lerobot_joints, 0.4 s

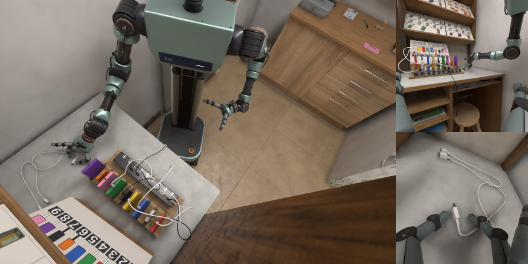R joints -3 19 94 -21 -55 118, 538 -468 883, 59 -52 -62, -37 -85 37, 75, tips 0 -32 140, 12 104 128, -12 18 148. L joints -54 22 95 147 -76 -60, 164 170 947, 56 -80 20, -81 -58 -5, 126, tips 0 96 132, 12 -103 128, -12 -103 128. Torso joints 807. Base. Camera 733 78 1848, -44 4 -90, -16 98 12
{"right_j1.pos": -2.9, "right_j2.pos": 19.3, "right_j3.pos": 93.8, "right_j4.pos": -21.2, "right_j5.pos": -55.1, "right_j6.pos": 117.9, "right_grip.pos": 60, "right_thumb_x.pos": 0.0, "right_thumb_y.pos": -31.6, "right_thumb_z.pos": 140.3, "right_index_x.pos": 11.5, "right_index_y.pos": 103.6, "right_index_z.pos": 128.2, "right_middle_x.pos": -11.5, "right_middle_y.pos": 17.8, "right_middle_z.pos": 147.5, "left_j1.pos": -53.9, "left_j2.pos": 22.0, "left_j3.pos": 95.3, "left_j4.pos": 146.8, "left_j5.pos": -75.9, "left_j6.pos": -60.5, "left_grip.pos": 100, "left_thumb_x.pos": 0.0, "left_thumb_y.pos": 96.1, "left_thumb_z.pos": 132.4, "left_index_x.pos": 11.5, "left_index_y.pos": -103.3, "left_index_z.pos": 128.0, "left_middle_x.pos": -11.5, "left_middle_y.pos": -103.3, "left_middle_z.pos": 128.0, "t1.pos": 806.8, "forward.pos": 0.0, "left.pos": 0.0, "turn_left.pos": 0.0}

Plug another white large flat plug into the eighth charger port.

{"right_j1.pos": -3.4, "right_j2.pos": 21.5, "right_j3.pos": 102.9, "right_j4.pos": -17.0, "right_j5.pos": -58.4, "right_j6.pos": 112.5, "right_grip.pos": 65, "right_thumb_x.pos": 0.0, "right_thumb_y.pos": -39.3, "right_thumb_z.pos": 138.9, "right_index_x.pos": 11.5, "right_index_y.pos": 103.6, "right_index_z.pos": 128.3, "right_middle_x.pos": -11.5, "right_middle_y.pos": 17.8, "right_middle_z.pos": 147.4, "left_j1.pos": -53.9, "left_j2.pos": 22.0, "left_j3.pos": 95.3, "left_j4.pos": 146.8, "left_j5.pos": -76.0, "left_j6.pos": -60.5, "left_grip.pos": 100, "left_thumb_x.pos": 0.0, "left_thumb_y.pos": 96.0, "left_thumb_z.pos": 132.5, "left_index_x.pos": 11.5, "left_index_y.pos": -103.4, "left_index_z.pos": 127.9, "left_middle_x.pos": -11.5, "left_middle_y.pos": -103.4, "left_middle_z.pos": 127.9, "t1.pos": 806.8, "forward.pos": 0.1, "left.pos": 0.1, "turn_left.pos": 0.0}
